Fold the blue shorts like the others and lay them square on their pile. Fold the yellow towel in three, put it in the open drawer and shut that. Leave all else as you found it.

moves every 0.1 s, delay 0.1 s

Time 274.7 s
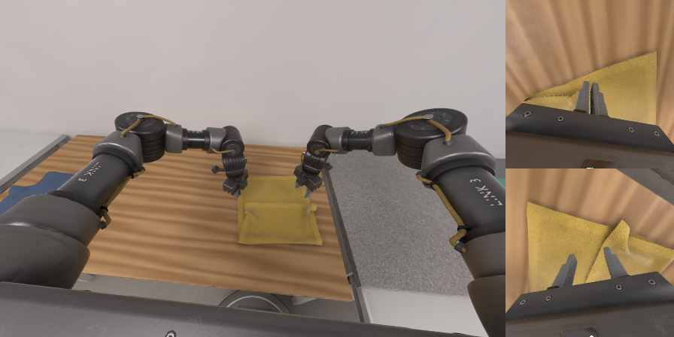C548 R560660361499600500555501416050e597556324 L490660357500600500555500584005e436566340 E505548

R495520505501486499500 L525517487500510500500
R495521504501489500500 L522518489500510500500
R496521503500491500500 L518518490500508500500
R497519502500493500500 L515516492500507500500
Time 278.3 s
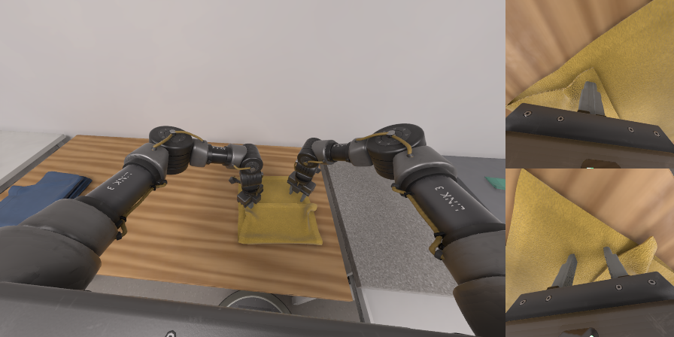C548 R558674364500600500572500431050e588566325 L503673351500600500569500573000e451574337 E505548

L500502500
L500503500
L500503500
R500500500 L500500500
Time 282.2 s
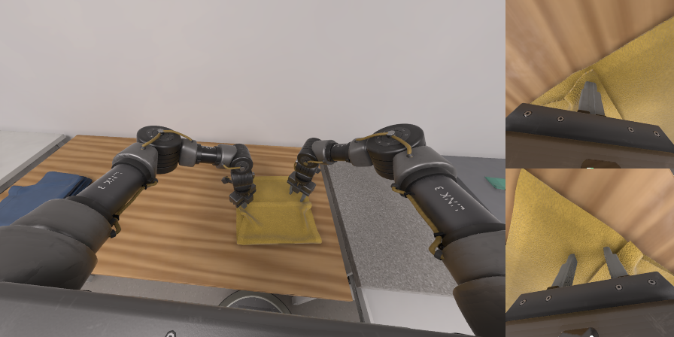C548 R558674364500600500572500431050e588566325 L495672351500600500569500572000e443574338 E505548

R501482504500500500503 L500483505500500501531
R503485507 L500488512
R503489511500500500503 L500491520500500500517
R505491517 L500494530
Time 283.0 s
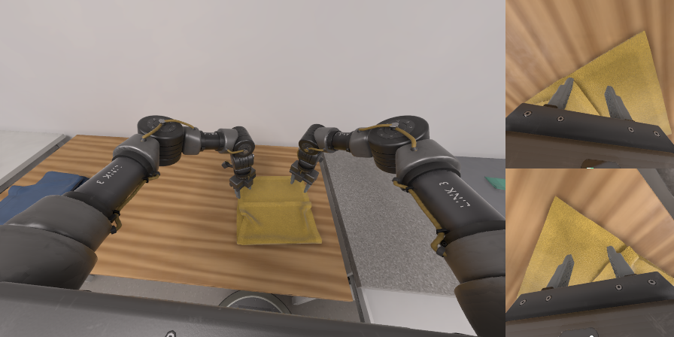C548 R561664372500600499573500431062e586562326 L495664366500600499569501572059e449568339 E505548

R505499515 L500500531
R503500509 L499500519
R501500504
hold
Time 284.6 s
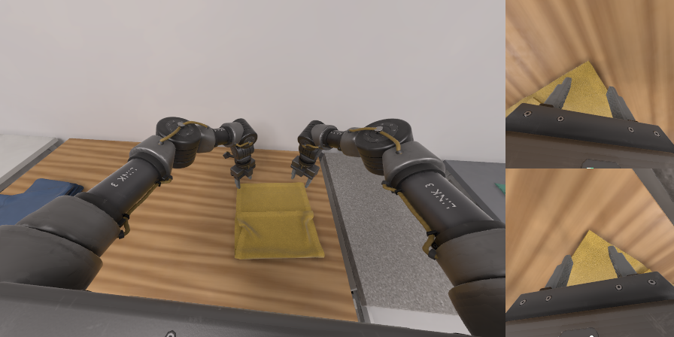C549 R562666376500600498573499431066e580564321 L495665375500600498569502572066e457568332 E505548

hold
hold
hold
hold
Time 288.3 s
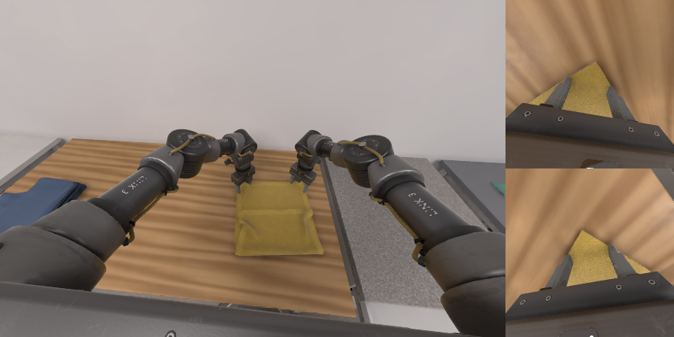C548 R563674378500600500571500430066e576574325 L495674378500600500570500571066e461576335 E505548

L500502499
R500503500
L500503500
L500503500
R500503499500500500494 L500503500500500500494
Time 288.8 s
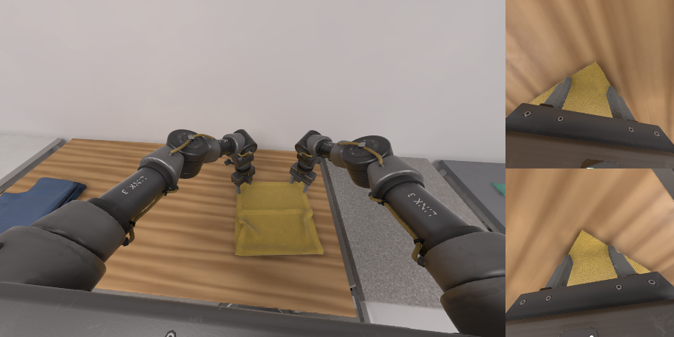C548 R563674379500600500571500430066e576574325 L495674378500600500570500571066e461576335 E505548

R499503499 L501503499
R498503498500500500490 L502503498500500500490
R497503498 L503503498
R497503498500500500494 L503503498499500500494
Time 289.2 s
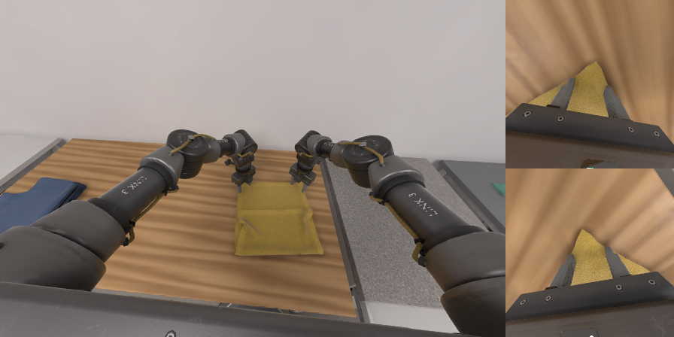C548 R562674378500600501571500430054e576574325 L495674378500600501570500571054e461576335 E505548

R497503498 L504503497
R498503498500500500494 L503503497500500500494
R497503497 L503503497
R497503497499500500494 L502503498500500500494
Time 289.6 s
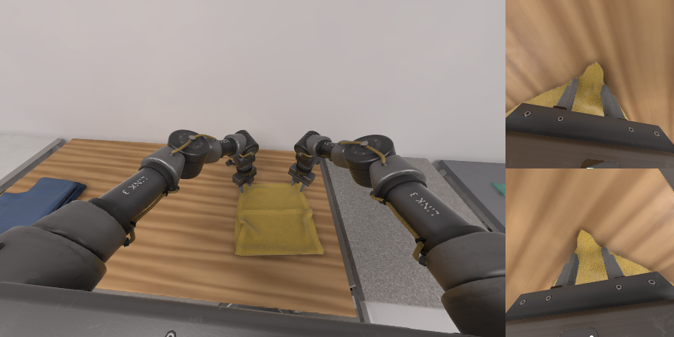C548 R561674378500600501572501430043e577574326 L496674377500600501570500571042e462576335 E505548

R497503497 L503503498
R498503498499500500494 L503503498499500500494
R498503498 L504503497
R498503498500500500494 L503503497500500500494
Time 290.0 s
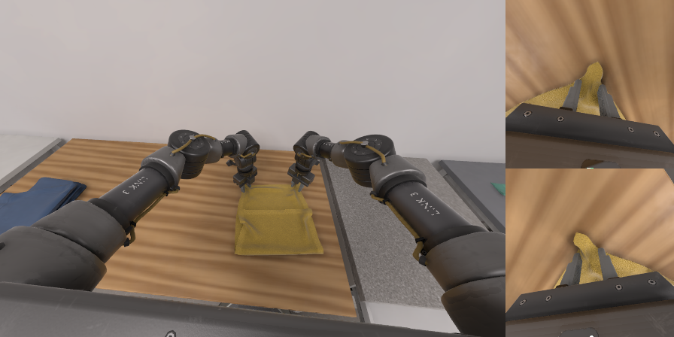C548 R560674377500600500572500430031e577574326 L497674376500600500570500571031e462576335 E505548

R497503497 L503503497
R498503497500500500494 L502503498500500500494
R497503497 L503503498
R498503498500500500494 L503503498499500500494
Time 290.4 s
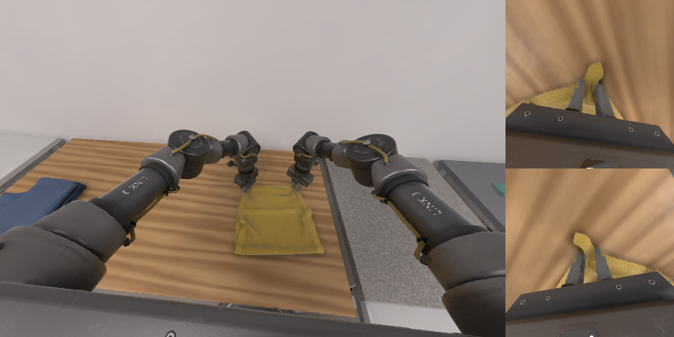C548 R559674376500600501572500430020e578573326 L498674376500600501570500571019e462576335 E505548

R497503498 L503504497
R497503498500500500493 L502503497500500500493
R496503497499500500493 L503503497500500500493
R497503497 L502503498
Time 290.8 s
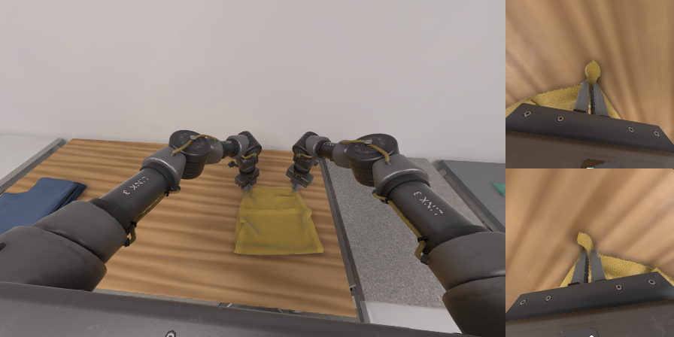C548 R558674375500600501572500430006e578573326 L499674375500600501570500571006e463576335 E505548

hold
hold
hold
L501503499
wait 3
R499499499 L501499499
R499494499500499500500 L501495499500501500500
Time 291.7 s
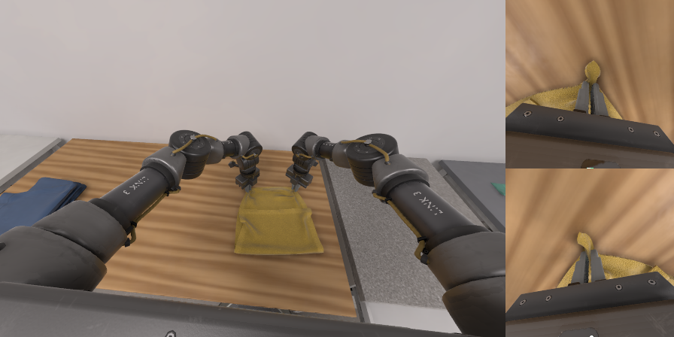C548 R558674375501600500571500430006e578573326 L500674374500600501570500571005e463576335 E505548

R499490499500498500500 L501491499500502500500
R500487499501498500500 L500487499500503500500
R500485498501497499500 L500485498500503501500
R500484498502496499500 L500484498501504501500
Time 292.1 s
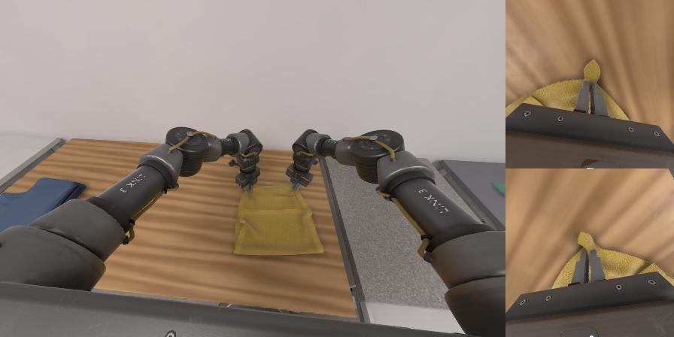C548 R557671374501600501573500432006e580570325 L500671373500600501572500569005e461574335 E505548

R499484497502494499500 L500484497502505502500
R500484496502493498500 L500484496502507502500
R500483494504491497500 L500483494504509503500
R500482492506488496500 L500482492505512504500
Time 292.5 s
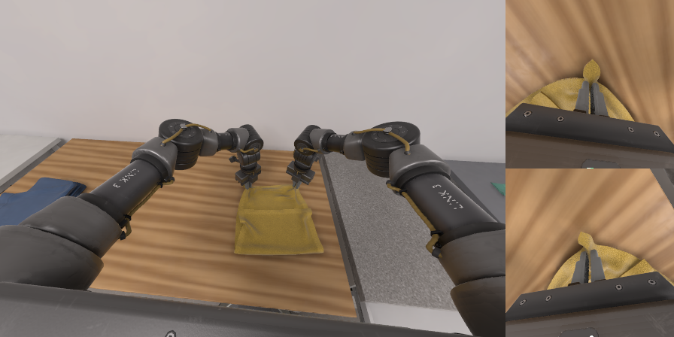C548 R558665373502600503577500437006e584564326 L500665373498600503576500565005e459569337 E505548

R501481490508486495500 L500481490507514505500
R500482488509484495500 L500482488509516506500
R501486487509485495500 L500486487510516506500
R500489488509485496500 L500489488509515505500
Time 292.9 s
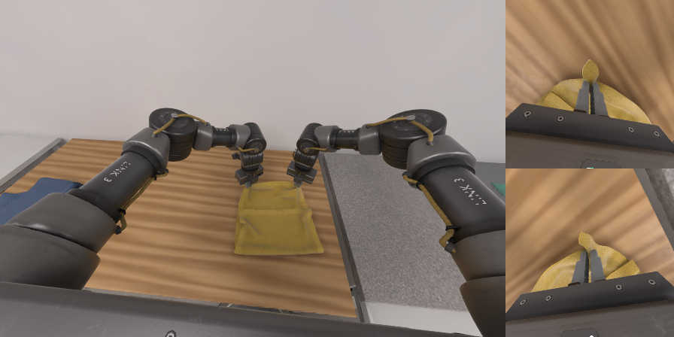C548 R558658370507599514587501451006e591557325 L500658369493599513587500550005e456562339 E505548

R500491488510485497500 L500491488509514504500
R500492489510486498500 L500492489509514504500
R500493489510487498500 L500493489510513503500
R500493490509488498500e511492497 L501494489510513503500
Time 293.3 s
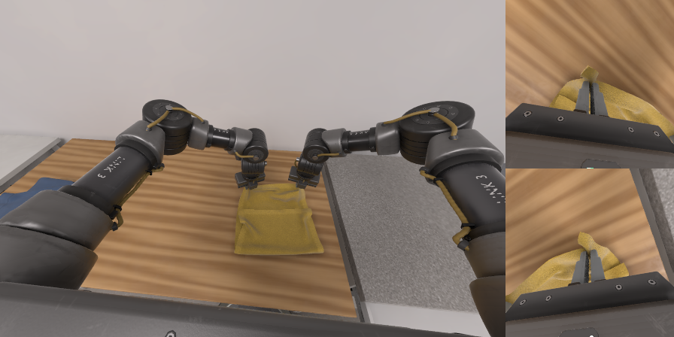C548 R558654365507596528595502470006e597552324 L500654365491596527595500532005e454558339 E505548

R500494490509488498500e509492498 L500495490509512502500
R500496491508489498500 L500495491508511502500
R500497491508490499500 L499496492507509501500
R500497492507491499500e514505496 L500497492507508501500
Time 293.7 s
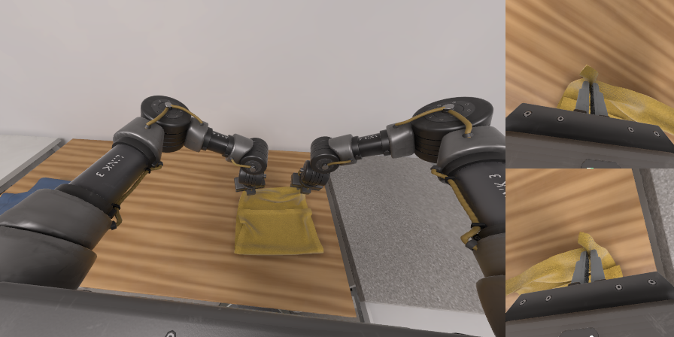C548 R558653361505591540599501485006e601550322 L500653361494592540599500517005e454556339 E505548

R501498493507492499500e517511494 L500498493507508501500
R501498493506494499500e515512494 L501498493506507501500
R500499494505494499500 L500499494505506501500
R499498495505495500500 L500499495505505500495
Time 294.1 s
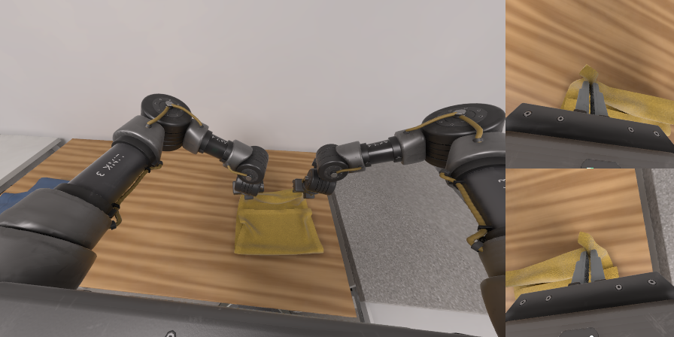C548 R558651358501587549600501496006e607552320 L500651358497587548600500506005e455556339 E505548

R500500497503496500500 L500500496503504500500
R500500498 Le503496500
hold
hold
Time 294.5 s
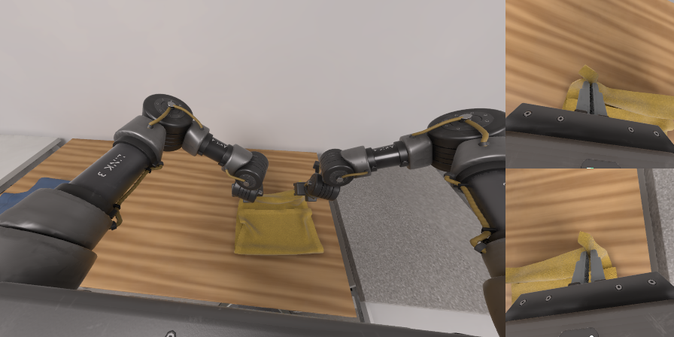C548 R558651357499585552600501501006e609554319 L500651356500585552600500501003e456555339 E505548

R500500500
hold
hold
B495500500
B483500500
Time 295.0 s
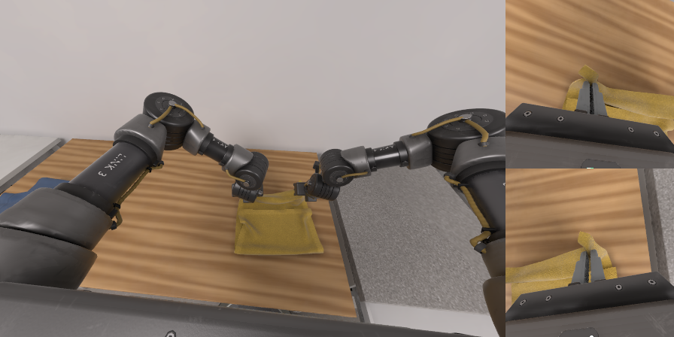C548 R558651357499585552600501501006e609554319 L500651356499585552600500501003e456555339 E505548

B468500500
B460500501
B462500501
B474500501
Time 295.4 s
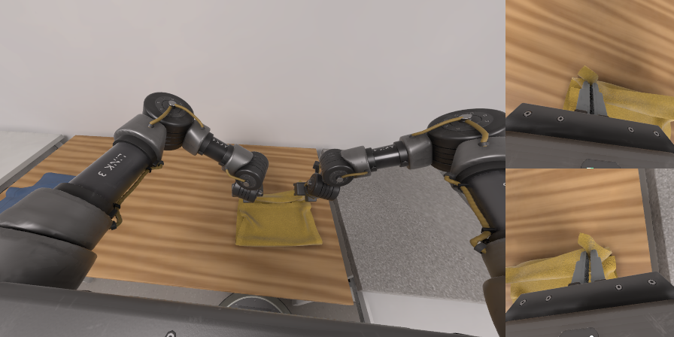C548 R558652357499586552600501501006e609553318 L500652356499586552600500501003e456555338 E505548

hold
hold
hold
R500501501500500500500
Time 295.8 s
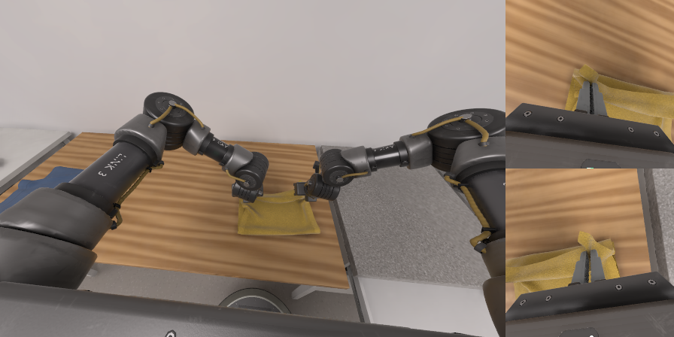C548 R558651357499585552600501501006e609554319 L500651357499585552600500501003e456555339 E505548

R499496495
hold
hold
L500502503
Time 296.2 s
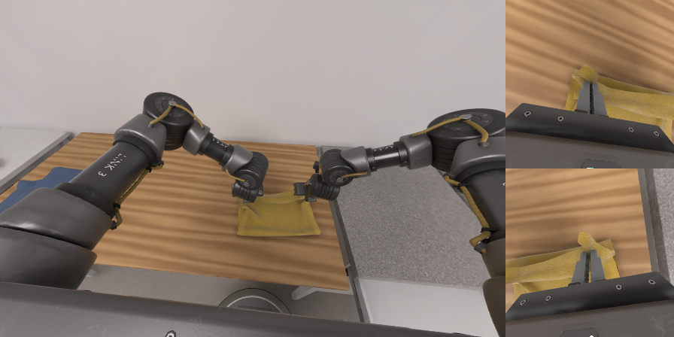C548 R558651358499585553600501501006e609554320 L500651357500585552600500501003e456555340 E505548

hold
hold
hold
hold
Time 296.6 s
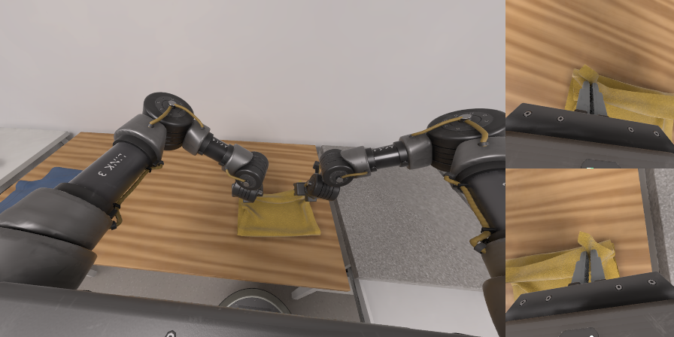C548 R558651357499585552600501501006e609554319 L500651356499585552600500501003e456555339 E505548

R501500499502498500500 L500500499502502500500
R502500498503496500500 L501500498503505500500
R502500495504494500500 L501500495504507500500
R502500494505493501500 L502499494505507499500
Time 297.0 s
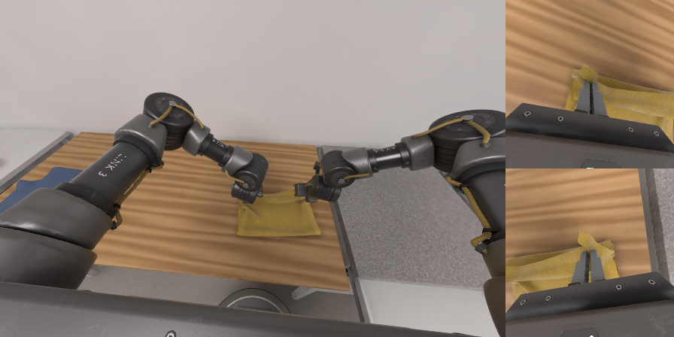C548 R558651356498584554600501503006e611554318 L500651356501584554600500499003e456555339 E505548

R502500493506492501500e524513486 L501500493506508499500
R502501493507491501500e531521481 L502501493507509499500
R502502493508490501500e534524477 L502502493508510499500
R502503492508489502500 L502503491508511498500
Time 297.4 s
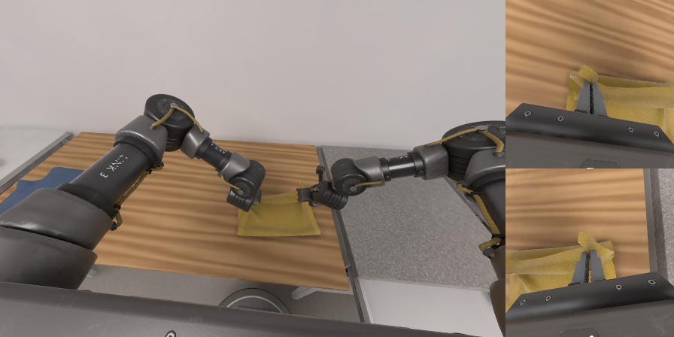C548 R559651354492580559599501513006e619558314 L501651354508580559599499488003e456556339 E505548

R502502490509488502500 L502502490509512498500
R502503488510487503500e537529464 L501503489509513498500e488516500
R502504488510487504500e536535458 L502504489510514497500e478522500
R503504488510487504500e531533459 L502506488510514497500e474519501
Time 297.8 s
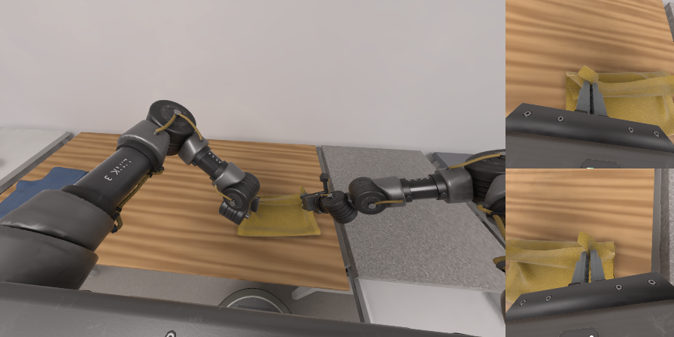C548 R559652351480573566596500528006e632568303 L502652350519573566596499473003e455560339 E505548

R502504490510487504500 L501506488510513497500e487501501
R501504490510488504500 L501504489508511497500e509479501
R501504492508490503500 L500501493506508498500e514475501
L500499497e500488501
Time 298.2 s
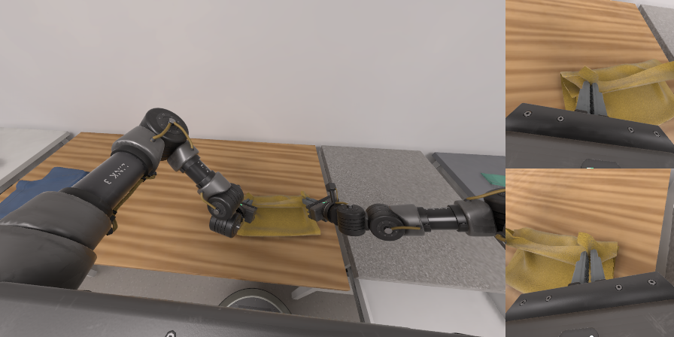C548 R560654346466563570590500544006e641578289 L502655346533563570591500458003e450563339 E505548

Le483503500
R499500500 Le475510501
Le475512500
Le478513498
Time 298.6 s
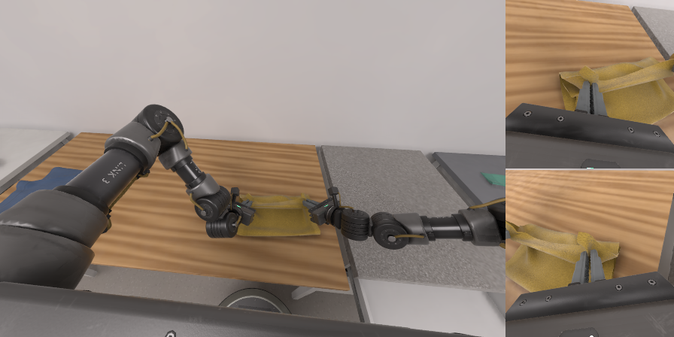C548 R560655345462560570588500548006e642580287 L502655345535561571589500455003e444563340 E505548

Le479513498
Le479515496
Le479518495
Le481519494
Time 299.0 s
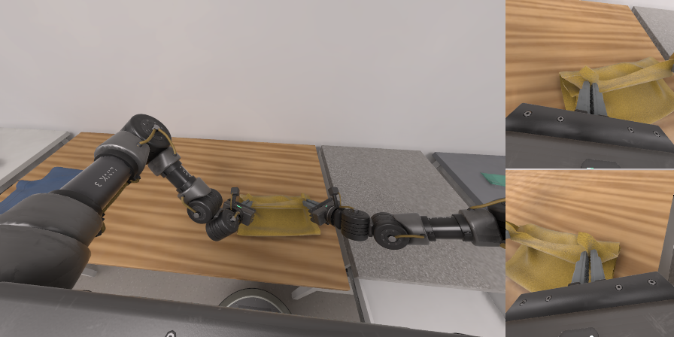C548 R560655345462560570588500548006e642580287 L502655345536561571589500455003e434569339 E505548

Le485519494
Le483522492
Le482525490
Le480528487
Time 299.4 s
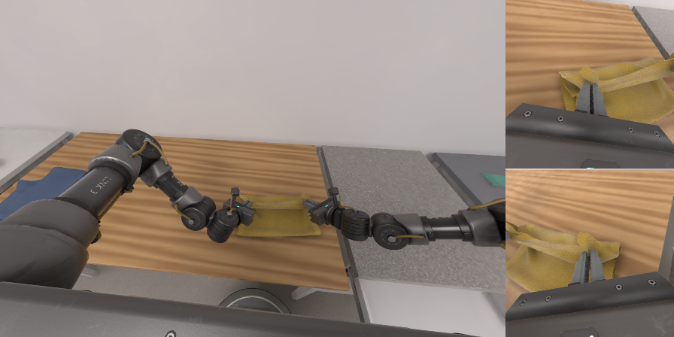C548 R560655345462560570588500548006e643580287 L502655345536561571589500455003e426578336 E505548

R500499500 Le482530485
Le483531483
Le484533481
Le483536477
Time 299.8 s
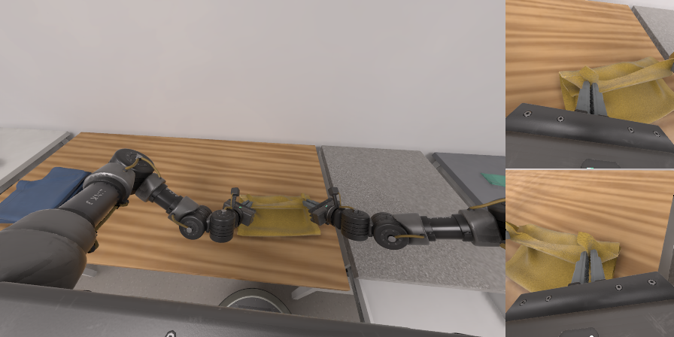C548 R560655345462560570588500548006e643580287 L502655345536561570589500455003e419590330 E505548

Le484537474
Le486538470
L500500501e489538468
Le491538465
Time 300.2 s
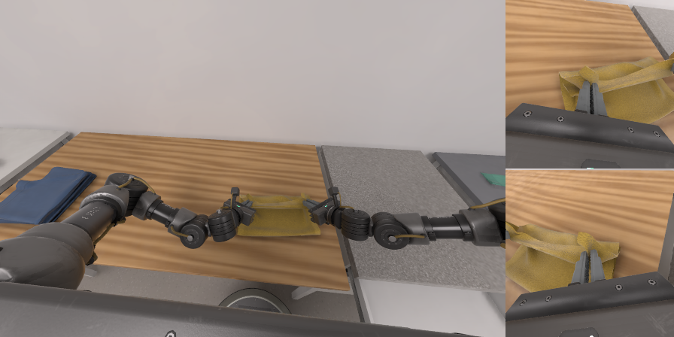C548 R560655345462560570588500548006e643580287 L502655345536561570589500455003e412604320 E505548

Le493537463
R500503497502497501500e504507492 L500503497503504499500e490527469
R500507492505492503500e508515481 L500507491507510497500
R501510488507489504500e509518476 L500510488509513495500
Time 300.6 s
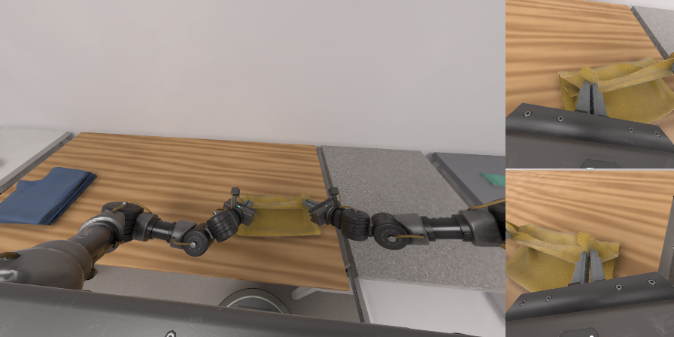C548 R560655345461559570587500549006e643580286 L502655345537561570589500453003e408618307 E505548

R501510488508488505500 L500511487509513495500
R501510489507490505500 L500512488507511495500
R500512490506491505500 L500512489506510495500
R500511491505492504500 L500511491504508496500
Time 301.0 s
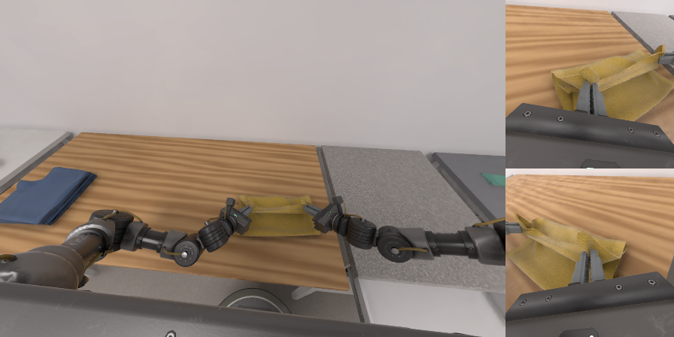C548 R560659341447550569579500561006e645586279 L502659341552550570580501440003e402619302 E505548

R500510492504492504500 L500510492504508496500
R501509493504493503500 L500508493504507497500
R501508493503494503500 L499508493503506497500
R500506495502496502500 L499506494502504498500
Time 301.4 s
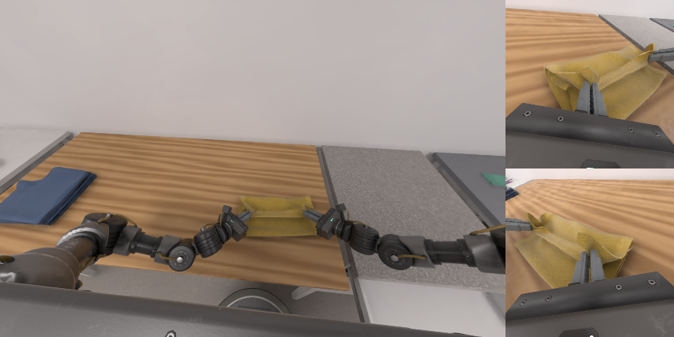C548 R560663338438543566573500569006e645590276 L502663337561543567574500432003e398618300 E505548

hold
hold
hold
R500500499500500500505 L500500500500500500510
R500501499500500500517 L500500500500500500520
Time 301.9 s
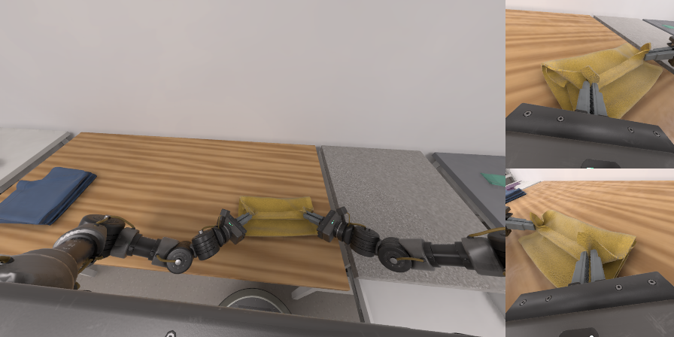C548 R560665337435541564570500571006e645591275 L502665336564541565571500430003e397619299 E505548

R500501498 L500501499
R500501499500500500516 L500501499500500500521
R500501499 L500501499
R500501499 L500501499
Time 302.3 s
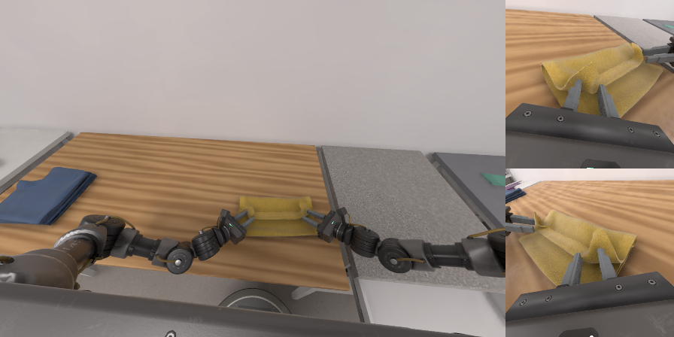C548 R560665336435541564570500571034e645591275 L502665336564541565571500430034e397619298 E505548

hold
hold
hold
hold
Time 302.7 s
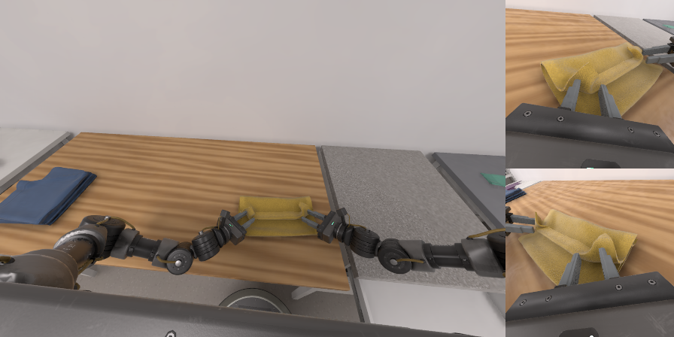C548 R560665336435541564570500571034e645591275 L502666336564541565571500430034e397619298 E505548

hold
R502498498 L498498498
R504496495 L496495495
R508493492 L492492492
R510491490 L490491490
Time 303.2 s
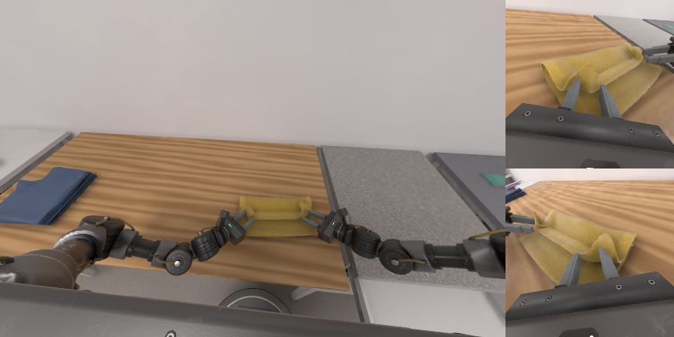C548 R561665335435541564570500571034e646591274 L501665335564541565571500430034e396619298 E505548

R511490490 L489490489
R510490489 L490490489
R509491491 L491492490
R507493493 L494494493
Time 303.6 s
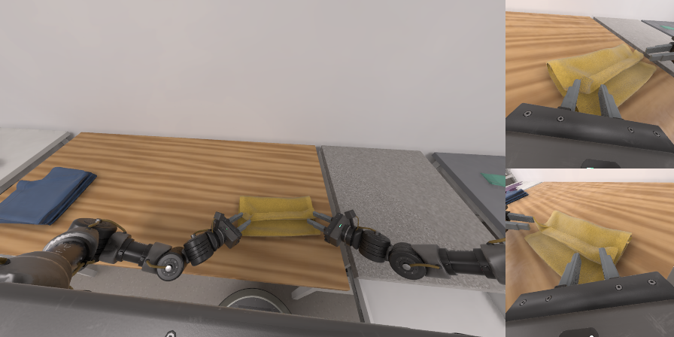C548 R565661331435541564570500571034e649587270 L497661331564541565571500430034e392618295 E505548

L496496496
hold
R500500500
L500501500500501500500
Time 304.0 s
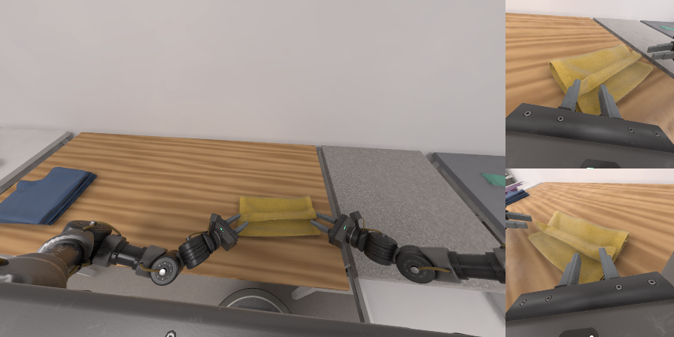C548 R567659329435541564570500571034e651586268 L496659329564541565571500430034e390618294 E505548

hold
L500500500
hold
R499499502499501499503 L501498502499500501503
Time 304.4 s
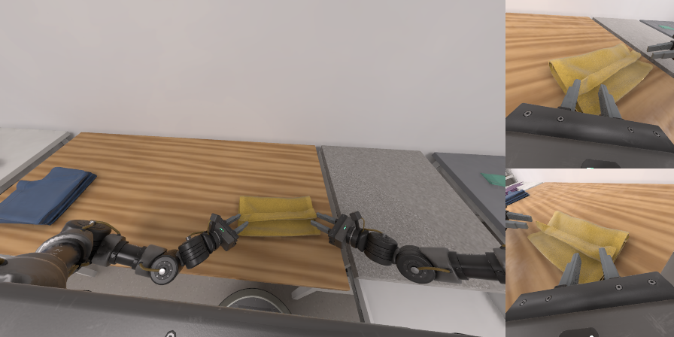C548 R567660329435541564570500571034e651586268 L496660329564541565571500429034e390617294 E505548

R499497505497503497500 L501495504496499504500
R499495507495505495505 L501493507494499507505
R499495508493506494500 L502492507492499508500e504482525
R498495508492507493503 L502492508492499509503
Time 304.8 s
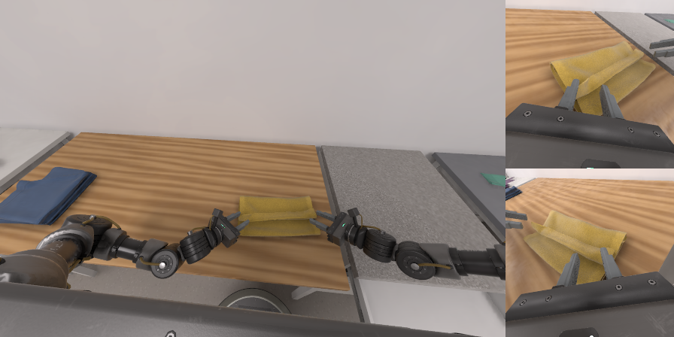C548 R566658331440546565573500568039e651584269 L496658331561548563571501430039e390615297 E505548

R498494510491507493500 L503491508491499510500
R498495510491507493505 L502492508490499510505
R498495509492507493500 L502492508490498509500
R498496508492506494505 L501493507491498509505
